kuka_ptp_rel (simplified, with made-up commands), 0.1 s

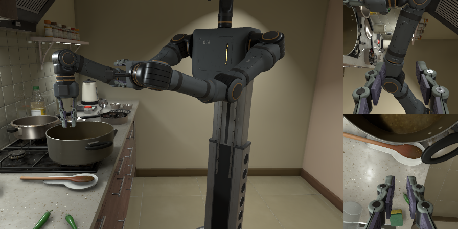R joints 54 14 56 14 -108 -52, 645 -320 241, 5 8 -100, -72 70 2, 18. L joints 54 -13 51 82 -100 15, 575 -116 430, -30 -95 -5, -2 -5 100, 46. Torso joints 915. Camera 1138 512 501, -78 -57 -24, -60 80 2

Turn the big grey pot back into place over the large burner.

R: PTP_REL {A1 -1.66, A2 0.44, A3 1.70, A4 1.99, A5 0.17, A6 4.72}
